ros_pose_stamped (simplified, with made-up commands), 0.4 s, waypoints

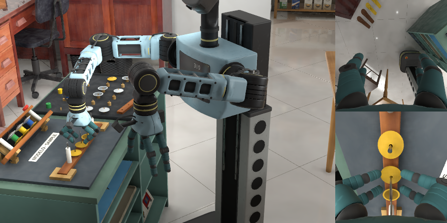R 497 -178 41, 0 0 -100, 74 -67 0, 32, tips 19 -24 109, 19 24 109, -19 25 109, -19 -24 109. L 518 403 276, 0 0 -100, 0 -100 0, 112, tips 19 66 131, 19 -66 131, -19 -66 131, -19 66 131. Base. Camera 1031 1414 947, -45 -78 -43, -86 50 -2
right_pose: {position: {x: 0.4965, y: -0.1776, z: 0.0411}, orientation: {x: 0.915, y: 0.404, z: 0.000, w: 0.000}}
right_gripper: {position: 0.0322}
right_thumb: {thumb_x: 0.0185, thumb_y: -0.0244, thumb_z: 0.1088}
right_index: {index_x: 0.0186, index_y: 0.0240, index_z: 0.1089}
right_middle: {middle_x: -0.0186, middle_y: 0.0246, middle_z: 0.1092}
right_ring: {ring_x: -0.0186, ring_y: -0.0244, ring_z: 0.1092}
left_pose: {position: {x: 0.5184, y: 0.4033, z: 0.2757}, orientation: {x: 1.000, y: 0.001, z: -0.001, w: 0.000}}
left_gripper: {position: 0.1117}
left_thumb: {thumb_x: 0.0186, thumb_y: 0.0661, thumb_z: 0.1310}
left_index: {index_x: 0.0186, index_y: -0.0661, index_z: 0.1310}
left_middle: {middle_x: -0.0186, middle_y: -0.0661, middle_z: 0.1310}
left_ring: {ring_x: -0.0186, ring_y: 0.0661, ring_z: 0.1310}
base: {forward: 0.0000, left: 0.0000, turn_left: 0.000}

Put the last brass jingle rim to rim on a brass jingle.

right_pose: {position: {x: 0.4958, y: -0.1793, z: 0.0761}, orientation: {x: 0.915, y: 0.404, z: -0.001, w: 0.000}}
right_gripper: {position: 0.0326}
right_thumb: {thumb_x: 0.0185, thumb_y: -0.0252, thumb_z: 0.1085}
right_index: {index_x: 0.0186, index_y: 0.0242, index_z: 0.1089}
right_middle: {middle_x: -0.0186, middle_y: 0.0244, middle_z: 0.1092}
right_ring: {ring_x: -0.0186, ring_y: -0.0245, ring_z: 0.1091}
left_pose: {position: {x: 0.5188, y: 0.4032, z: 0.2759}, orientation: {x: 1.000, y: 0.000, z: -0.001, w: -0.001}}
base: {forward: -0.0001, left: -0.0001, turn_left: 0.000}
